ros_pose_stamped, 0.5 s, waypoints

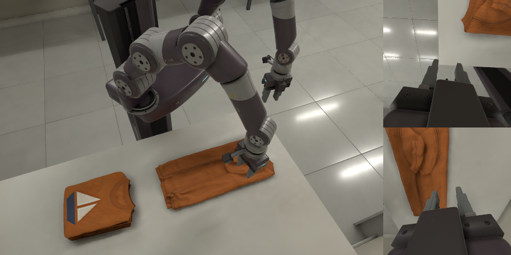R 474 -128 985, 0 0 -100, 94 -34 0, 40. L 387 212 986, 0 0 -100, -64 -77 0, 40. Base. Camera 554 -526 1732, -36 46 -82, 79 62 0
right_pose: {position: {x: 0.4744, y: -0.1278, z: 0.9853}, orientation: {x: -0.818, y: -0.575, z: -0.001, w: 0.002}}
right_gripper: {position: 0.0403}
left_pose: {position: {x: 0.3873, y: 0.2125, z: 0.9858}, orientation: {x: -0.941, y: 0.338, z: 0.001, w: 0.002}}
left_gripper: {position: 0.0398}
base: {forward: 0.0000, left: 0.0000, turn_left: 0.000}

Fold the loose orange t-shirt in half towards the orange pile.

right_pose: {position: {x: 0.4978, y: -0.0800, z: 0.9538}, orientation: {x: -0.954, y: -0.301, z: -0.001, w: 0.001}}
left_pose: {position: {x: 0.3923, y: 0.1800, z: 0.9539}, orientation: {x: -0.955, y: 0.298, z: 0.002, w: -0.001}}
